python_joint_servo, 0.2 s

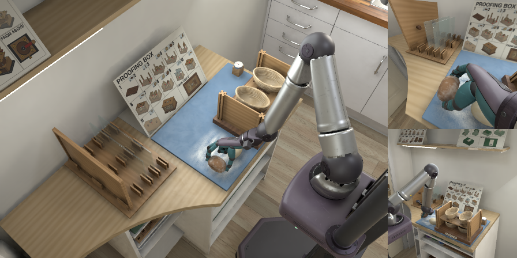R joints 32 53 26 130 -44 -35 25, 432 113 70, -3 55 -84, 99 14 5, 68, tips 14 4 125, 24 87 126, 6 87 125, -10 43 56, -22 41 51. Torso joints 812. Base. Camera 37 675 1283, 39 -42 -82, -74 -67 -1
arm.servo_j([0.563, 0.932, 0.457, 2.273, -0.761, -0.605, 0.437])
arm.gripper.move(0.068)
arm.move_thumb(0.014, 0.004, 0.125)
arm.move_index(0.024, 0.087, 0.126)
arm.move_middle(0.006, 0.087, 0.125)
arm.move_ring(-0.010, 0.043, 0.056)
arm.move_little(-0.022, 0.041, 0.051)
torso.move(0.812)
base.move(0.000, 0.000, 0.000)

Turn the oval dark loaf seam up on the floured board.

arm.servo_j([0.642, 1.064, 0.482, 2.253, -0.868, -0.609, 0.490])
arm.gripper.move(0.053)
arm.move_thumb(0.015, 0.017, 0.125)
arm.move_index(0.024, 0.081, 0.126)
arm.move_middle(0.006, 0.081, 0.125)
arm.move_little(-0.021, 0.041, 0.051)
